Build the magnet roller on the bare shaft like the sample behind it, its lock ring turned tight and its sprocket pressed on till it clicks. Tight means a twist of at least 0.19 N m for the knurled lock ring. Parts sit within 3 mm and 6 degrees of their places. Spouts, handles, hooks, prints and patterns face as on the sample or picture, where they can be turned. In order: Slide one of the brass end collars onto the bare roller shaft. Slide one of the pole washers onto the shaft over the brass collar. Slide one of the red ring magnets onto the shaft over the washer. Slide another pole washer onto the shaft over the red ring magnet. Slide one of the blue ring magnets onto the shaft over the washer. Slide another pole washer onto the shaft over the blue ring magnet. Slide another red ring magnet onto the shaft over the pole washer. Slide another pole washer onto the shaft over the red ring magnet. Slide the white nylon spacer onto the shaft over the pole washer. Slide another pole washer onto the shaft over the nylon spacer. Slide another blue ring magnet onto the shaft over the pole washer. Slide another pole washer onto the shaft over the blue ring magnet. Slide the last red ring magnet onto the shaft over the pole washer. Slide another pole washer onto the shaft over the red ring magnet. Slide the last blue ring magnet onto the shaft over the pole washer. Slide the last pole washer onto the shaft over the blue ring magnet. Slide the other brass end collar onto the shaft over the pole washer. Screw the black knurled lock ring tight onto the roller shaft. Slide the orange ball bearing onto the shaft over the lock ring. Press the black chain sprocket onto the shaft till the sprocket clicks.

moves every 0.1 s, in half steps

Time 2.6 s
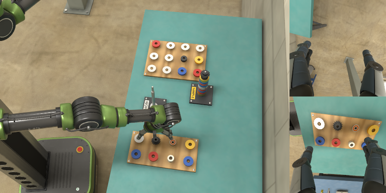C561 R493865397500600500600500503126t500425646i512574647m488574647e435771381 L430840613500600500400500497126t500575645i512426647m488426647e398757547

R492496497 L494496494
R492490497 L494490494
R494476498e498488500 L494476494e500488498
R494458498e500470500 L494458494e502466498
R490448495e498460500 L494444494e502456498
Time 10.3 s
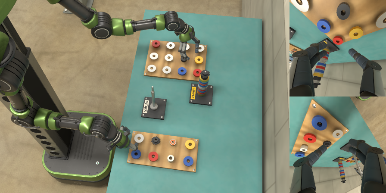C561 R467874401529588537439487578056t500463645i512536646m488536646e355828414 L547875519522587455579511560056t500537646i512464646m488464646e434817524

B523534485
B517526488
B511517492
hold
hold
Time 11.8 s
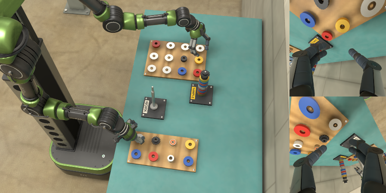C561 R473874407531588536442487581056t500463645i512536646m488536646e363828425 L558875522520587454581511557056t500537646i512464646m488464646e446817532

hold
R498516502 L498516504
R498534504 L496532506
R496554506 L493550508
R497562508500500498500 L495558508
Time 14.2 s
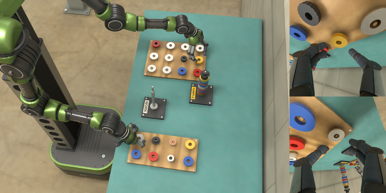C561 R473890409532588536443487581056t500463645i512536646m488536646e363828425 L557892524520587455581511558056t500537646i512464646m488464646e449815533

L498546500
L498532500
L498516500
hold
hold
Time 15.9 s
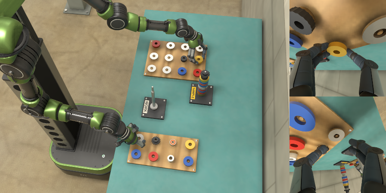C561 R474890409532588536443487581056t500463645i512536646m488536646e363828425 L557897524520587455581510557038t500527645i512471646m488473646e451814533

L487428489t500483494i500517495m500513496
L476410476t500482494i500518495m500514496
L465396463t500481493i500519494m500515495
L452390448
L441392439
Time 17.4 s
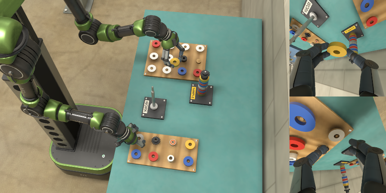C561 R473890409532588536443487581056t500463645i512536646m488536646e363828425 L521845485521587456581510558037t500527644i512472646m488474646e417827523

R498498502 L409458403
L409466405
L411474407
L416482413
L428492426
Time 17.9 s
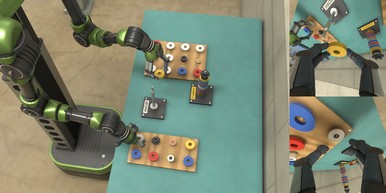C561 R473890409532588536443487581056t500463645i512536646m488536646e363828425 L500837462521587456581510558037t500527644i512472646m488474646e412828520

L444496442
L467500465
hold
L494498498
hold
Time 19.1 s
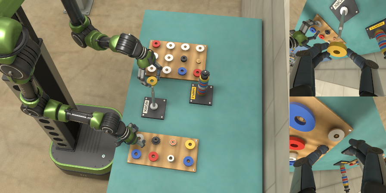C561 R473890409532588536443487581056t500463645i512536646m488536646e363828425 L493837454521587455581510557037t500527644i512472646m488474646e410828519

L498530498504500506500
L498562496507500511500
L498576498507500509500t500481494i500519494m500515496
L498568500
L498560502
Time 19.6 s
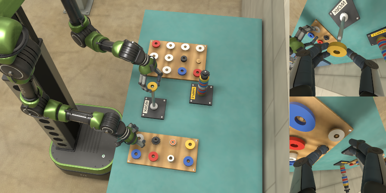C561 R473890409532588536443487581056t500463645i512536646m488536646e363828425 L493850454516589458581512558037t500527644i512472646m488474646e409828520

L498560502
L496566502
L498570502498498498500
L498584502
L498600502
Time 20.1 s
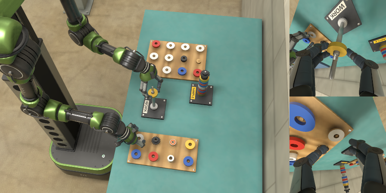C561 R473890409532588536443487581056t500463645i512536646m488536646e363828425 L493866454517589458581512558037t500527644i512472646m488474646e406829523

L496614502
L498618502
L498608502
L498590502
L498566502
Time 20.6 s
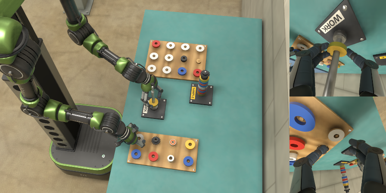C561 R473890409532588536443487581056t500463645i512536646m488536646e363828425 L493890454517589458580512558037t500527644i512472646m488474646e405829524

L498546502
L498530502
L498520502
hold
hold
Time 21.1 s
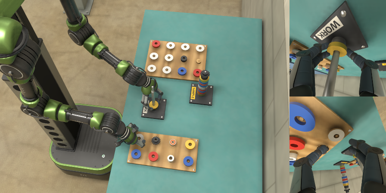C561 R473890409532588536443487581056t500463645i512536646m488536646e363828425 L493896454517589458580512558037t500527644i512472646m488474646e405829524

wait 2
L498498502t500491498i500510497m500508498
L496498502t500499500i500501500m500501500
L496498504t500501500i500499500m500499500
L493496508t500502500i500497500m500497500
L486490521t500503500i500496500m500496500
L477482538t500508500i500492500m500491500
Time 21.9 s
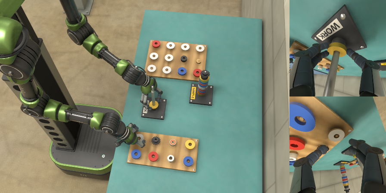C561 R473890409532588536443487581056t500463645i512536646m488536646e363828425 L492895456518589458580512558045t500531645i512468646m488469646e404829525

L477474566t500511500i500492500m500489500
L485470589498500500500t500508500i500494500m500490500
L504470607m500496500
L521474612498500498500t500501500
L539480611t500500501
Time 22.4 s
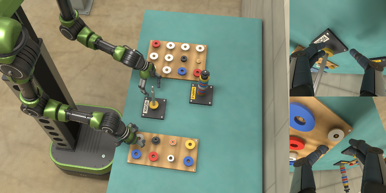C561 R473890409532588536443487581056t500463645i512536646m488536646e363828425 L492889476518588457581512558062t500540645i512461646m488460646e394829532

L548484610
L556490609498500498500
L560494607
L562500603
L563504597
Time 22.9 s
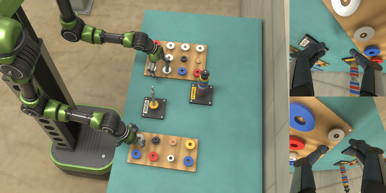C561 R473890409532588536443487581056t500463645i512536646m488536646e363828425 L504888499518588456581513557062t500540646i512461646m488461646e395829530

L554508584
L543510568500500498500
L525508542
hold
hold
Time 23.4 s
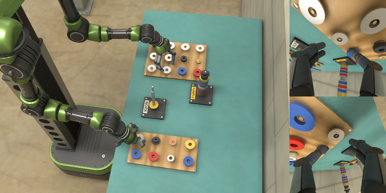C561 R473890409532588536443487581056t500463645i512536646m488536646e363828425 L512890510518588455581512557062t500540646i512461646m488461646e401829529

hold
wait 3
L500498498
hold
hold
hold
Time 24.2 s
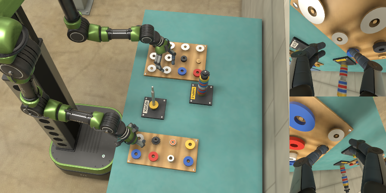C561 R473890409532588536443487581056t500463645i512536646m488536646e363828425 L512890510519588456581512557062t500540646i512461646m488461646e401829529

L498522502t500497500i500503500m500503500
L500544502t500494499i500504500m500504500
L500552502t500498500i500502500
L500542502t500492499i500506500m500506500
L498524502t500501500i500500501m500501500
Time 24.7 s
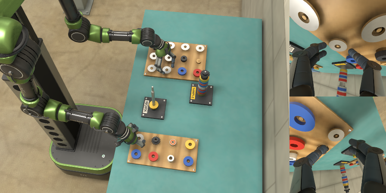C561 R473890409532588536443487581056t500463645i512536646m488536646e363828425 L512897510519588455581512557054t500535645i512464646m488465646e403829529

L496512500i500499500
L496502500500500500500i500498500
hold
L498500500t500502501
Lt500496501i500504500m500504501
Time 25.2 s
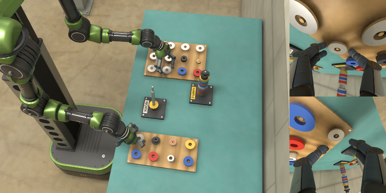C561 R473890409532588536443487581056t500463645i512536646m488536646e363828425 L512898510519588456581512557054t500536645i512464647m488465646e403829529

Lt500488500i500512500m500511500
Li500512500m500512500
Lt500496499i500503499m500503499
Lt500492497i500507498m500505498
Lt500483494i500514496m500510497
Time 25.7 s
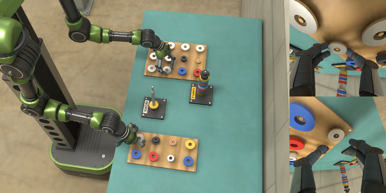C561 R473890409532588536443487581056t500463645i512536646m488536646e363828425 L512899510518588456581512557039t500529645i512470647m488474646e403829529

L498496500t500479492i500518495m500514496
L498486500t500482494i500519495
L498472500t500484495i500521494
L496454496m500511497
L495438492
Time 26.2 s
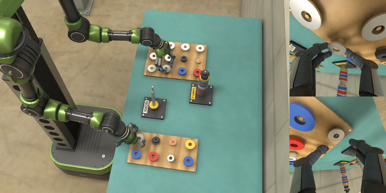C561 R473890409532588536443487581056t500463645i512536646m488536646e363828425 L512894510518588456581512557034t500525643i512470647m488478645e402829529

L493418481t500483495i500522494m500511497
L490404469t500481494i500523493m500513496
L483394455
L478392444
L475396434i500524493
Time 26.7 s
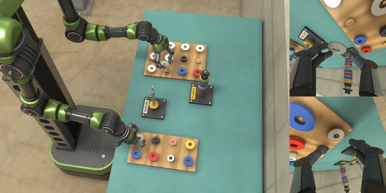C561 R473890409532588536443487581056t500463645i512536646m488536646e363828425 L509873501519588456581512558033t500524643i512470647m488479645e399829529

L474400428
L470406419
L469412413
L467420407
L465424405
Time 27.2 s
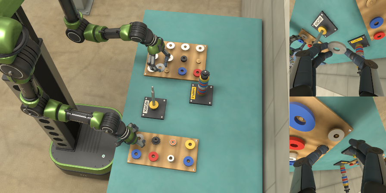C561 R473890409532588536443487581056t500463645i512536646m488536646e363828425 L503855485519588456581512558033t500524643i512470647m488480645e401829528

L464432399
L462440397
L462456397
L464468401
L468482415
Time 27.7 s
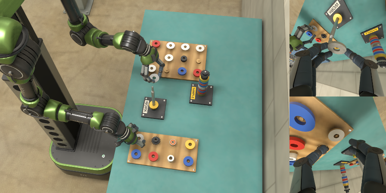C561 R473890409532588536443487581056t500463645i512536646m488536646e363828425 L495843461519588456581512558033t500524643i512470647m488480645e408829523

L475492434t500482495m500512495
L483498461
hold
hold
hold
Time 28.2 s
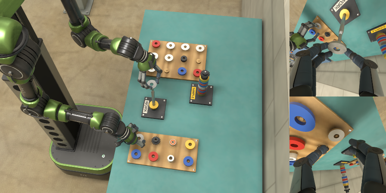C561 R473890409532588536443487581056t500463645i512536646m488536646e363828425 L493843454519588456581512558033t500525644i512470647m488480645e410828520

hold
hold
hold
L498498504
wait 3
L502512500500500504500
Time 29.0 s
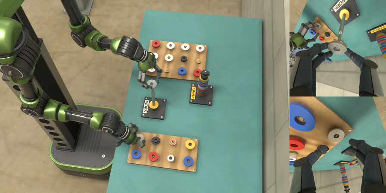C561 R473890409532588536443487581056t500463645i512536646m488536646e363828425 L493843454518588456581512557033t500525644i512470647m488480645e409828520

L504526498500500506500
L502540498500500506500
L500546500
L498554502
L498558504
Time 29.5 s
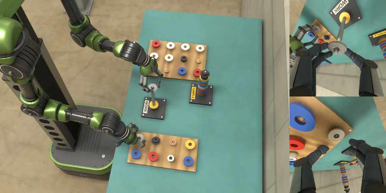C561 R473890409532588536443487581056t500463645i512536646m488536646e363828425 L493851453515588455581515557033t500525644i512470647m488480645e409829521

L498564504498500500500
L498566502
L498580502t500482495m500513495
L498594502
L498608502
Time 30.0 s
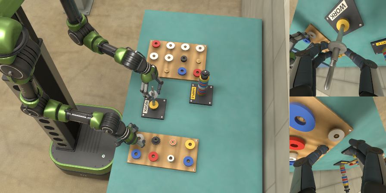C561 R473890409532588536443487581056t500463645i512536646m488536646e363828425 L493870454515588455581515557033t500525645i512471647m488480645e405829524

L498612502
L496602502
L496584502
L498562502
L498544502
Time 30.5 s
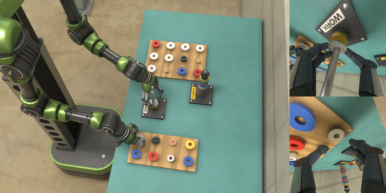C561 R473890409532588536443487581056t500463645i512536646m488536646e363828425 L493889454515588455581515557033t500525645i512471647m488480645e405829524

L498528502
L498518502
L498510502
hold
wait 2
L498500504t500491497i500512497m500506497
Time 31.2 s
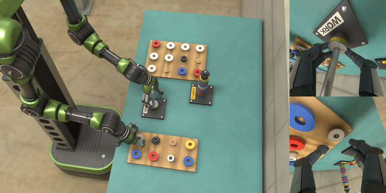C561 R473890409532588536443487581056t500463645i512536646m488536646e363828425 L493893454516588455581515557033t500525645i512471647m488480645e405829524

L496500504t500499500i500501500m500499500
L496500506t500502500i500499500m500498500
L493498508t500503500i500497500m500497500
L482494523t500504500i500497500m500496500
L475488540t500508500i500493500m500489501
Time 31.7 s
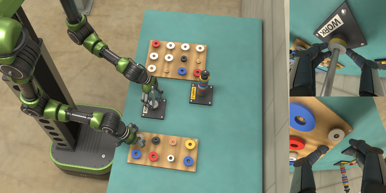C561 R473890409532588536443487581056t500463645i512536646m488536646e363828425 L492893455515588455581515557040t500529645i512468647m488477645e404829525

L481484569t500513500i500491500m500483501
L497478590498500498500t500510500i500495500m500486501
L530478599m500492501
L563482595500500496500t500501501
L588486583
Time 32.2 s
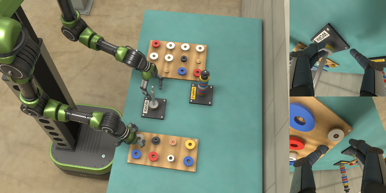C561 R473890409532588536443487581056t500463645i512536646m488536646e363828425 L495889473516587454581515557062t500541645i512461647m488461647e397829531

L601490574
L607492567500498498500
L609494563500498496500
L612496561
L612496557502500496500
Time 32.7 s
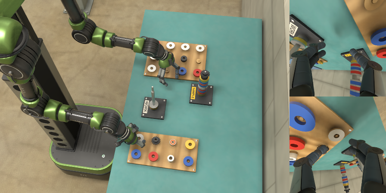C561 R473890409532588536443487581056t500463645i512536646m488536646e363828425 L518888488518587454581514557062t500540646i512461647m488461647e411829526

L614498553
L614502551502500496500
L614504551
L609506547500498496500
L595508541
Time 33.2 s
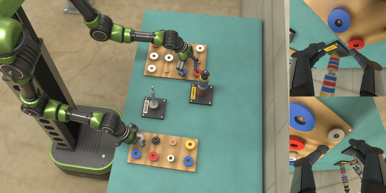C561 R473890409532588536443487581056t500463645i512536646m488536646e363828425 L543888499519587455581512557062t500540646i512461647m488461647e434823525

L576508532
L546504522
hold
hold
hold
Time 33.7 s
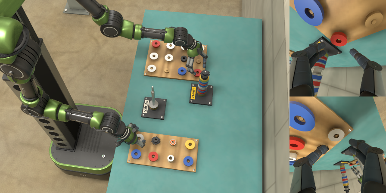C561 R473890409532588536443487581056t500463645i512536646m488536646e362828425 L554890503520587455581511558062t500540646i512461647m488461647e445818525

hold
hold
hold
L498500498
hold
hold
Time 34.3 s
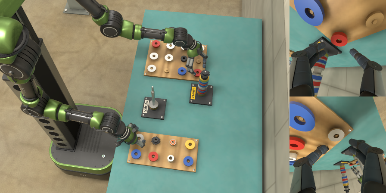C561 R473890409532588536443487581056t500463645i512536646m488536646e363828425 L554890503520587455581511558062t500540646i512461647m488461647e445818525

hold
L498520500t500497500i500503500m500503500
L498542500500500498500t500494499i500505500m500505500
L498550500t500497500i500503500m500502500
L498542500t500492498i500507499m500507499
L498524500t500501500i500499500m500499500
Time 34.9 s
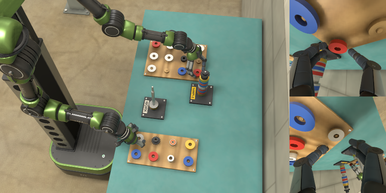C561 R473890409532588536443487581056t500463645i512536646m488536646e362828425 L554897503521587455581511558053t500535645i512465647m488465647e447816525

Li500499500m500499500
hold
hold
Lt500503500
Lt500497500i500504500m500504500
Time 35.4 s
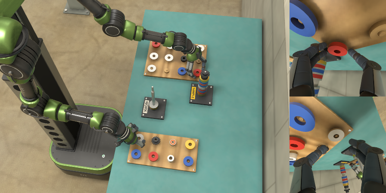C561 R473890409532588536443487581056t500463645i512536646m488536646e362828425 L554899503521587455581510558054t500536645i512465647m488464647e448816525

Lt500489500i500512500m500512500
Li500512500m500512500
Lt500494499i500504499m500504499
Lt500489496i500509497m500506497
Lt500480493i500516495m500512496
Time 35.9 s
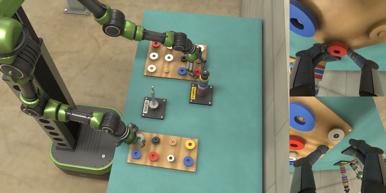C561 R473890409532588536443487581056t500463645i512536646m488536646e363828425 L554899503521587455581510558039t500528644i512471646m488473646e448816525

L498496500t500479493i500518495m500514496
L498482500t500478493i500521494m500516496
L498468500t500479493m500516496
L496446500
L492428495
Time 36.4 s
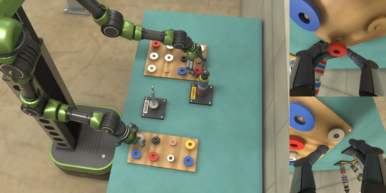C561 R473890409532588536443487581056t500463645i512536646m488536646e362828425 L554895503521587455581510558037t500526644i512471646m488474646e445817525

L485406489
L475388482
L464378471
L453378462
L439386453
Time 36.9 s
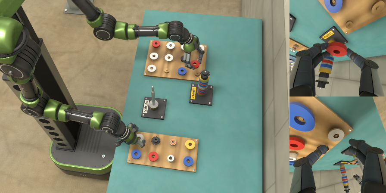C561 R473890409532588536443487581056t500463645i512536646m488536646e362828425 L547869498521587455581510558037t500526644i512471646m488474646e436822524

L430396446
L421406438
L415414431
L409426427
L404436424
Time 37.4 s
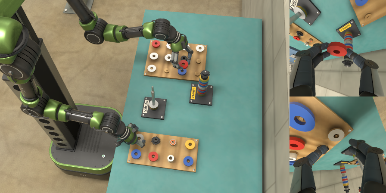C561 R473890409532588536443487581056t500463645i512536646m488536646e363828425 L529850483521587455581510558037t500526644i512471646m488474646e425825522

L400448422
L398456418
L396466418
L394476416
L398486420
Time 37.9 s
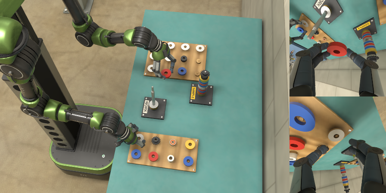C561 R473890409532588536443487581056t500463645i512536646m488536646e363828425 L507842465521587455581510558037t500526644i512471646m488474646e415828520

L404496424
L419502437
L436506451
L460504471
hold
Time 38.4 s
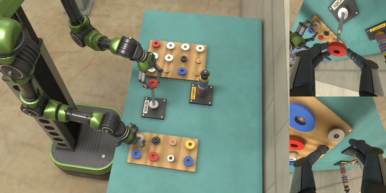C561 R473890409532588536443487581056t500463645i512536646m488536646e363828425 L493843454521587455581510558037t500526644i512471646m488474646e409829521

hold
hold
L500510502502502504500
L500524502504502506500
L498538502
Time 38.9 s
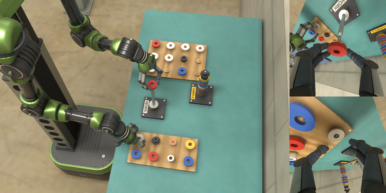C561 R473890409532588536443487581056t500463645i512536646m488536646e363828425 L493845454519588456581512557037t500526644i512471646m488474646e409829521

L498546502
L498552502
L498558502
L498560502
L498566502
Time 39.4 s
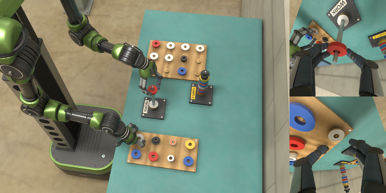C561 R473890409532588536443487581056t500463645i512536646m488536646e363828425 L493858454518588456581512557037t500526644i512471646m488474646e406829523

L498578502
L498590502
L498604502
L496608502
L496598502
